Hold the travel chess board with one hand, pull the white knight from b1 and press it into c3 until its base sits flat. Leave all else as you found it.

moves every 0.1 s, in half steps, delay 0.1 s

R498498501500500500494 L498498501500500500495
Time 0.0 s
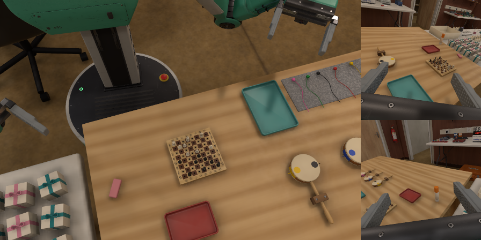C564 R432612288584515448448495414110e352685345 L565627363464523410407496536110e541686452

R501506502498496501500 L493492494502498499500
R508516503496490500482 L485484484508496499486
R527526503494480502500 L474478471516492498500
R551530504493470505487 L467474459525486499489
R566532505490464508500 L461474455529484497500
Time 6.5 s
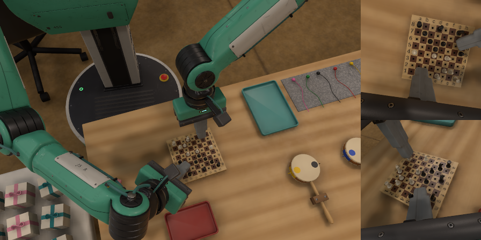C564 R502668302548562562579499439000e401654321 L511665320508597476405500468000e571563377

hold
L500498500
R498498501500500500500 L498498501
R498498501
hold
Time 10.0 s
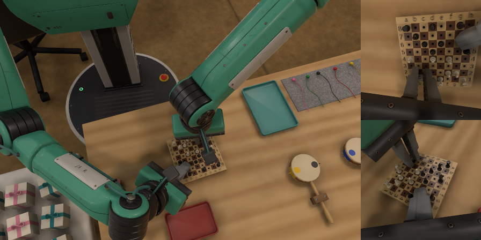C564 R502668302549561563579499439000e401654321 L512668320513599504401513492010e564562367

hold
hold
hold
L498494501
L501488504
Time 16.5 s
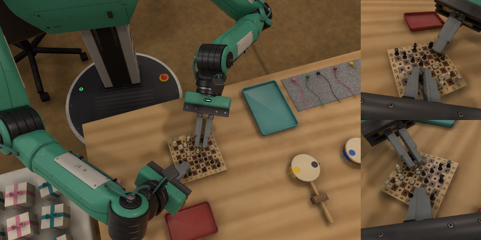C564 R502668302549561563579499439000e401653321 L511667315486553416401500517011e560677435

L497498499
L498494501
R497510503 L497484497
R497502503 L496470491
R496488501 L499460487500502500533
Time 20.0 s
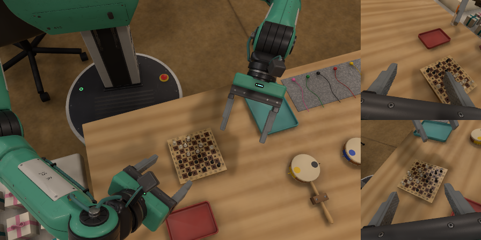C564 R494644292548562562579500439080e397639312 L533647314471553420406500534081e578653439

hold
L498498501
done
